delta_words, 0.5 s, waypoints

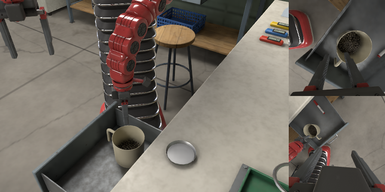R -287 342 586, 0 100 0, -98 0 -18, 80. L -74 683 694, 1 100 -4, 17 -4 -98, 40. Camera 840, 0 64 77, 100 0 0

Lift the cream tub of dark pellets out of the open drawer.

R right 0 tipaway 0 L down 71 near 3 tipaway 0 close 6
